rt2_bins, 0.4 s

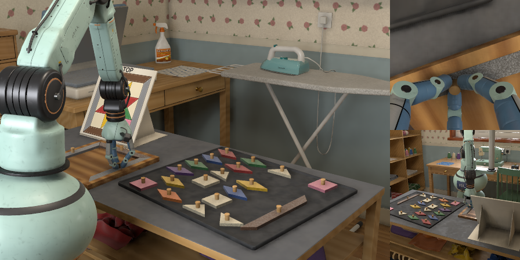R 392 202 812, 0 1 -100, -64 77 1, 9, tips 0 -13 146, 11 6 146, -12 6 147. Base. Camera -631 -1018 1413, 72 63 -30, 65 -76 -2

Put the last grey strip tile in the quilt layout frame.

0 128 123 142 128 128 122 210 128 122 128 134 132 128 123 131 128 128 128 128
